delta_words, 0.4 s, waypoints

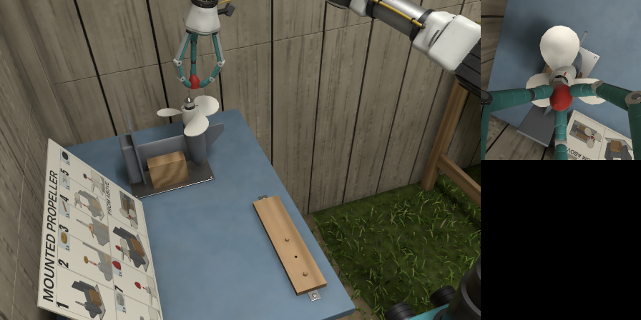R -138 527 902, -22 97 7, 22 12 -97, 22, tips 0 -17 199, 15 9 199, -15 9 199. Base. Camera 1583, -3 66 75, 100 5 0

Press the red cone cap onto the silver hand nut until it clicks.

R left 21 up 17 away 2 tipaway 0 close 15t500511497i484492494m516491494 B500500500
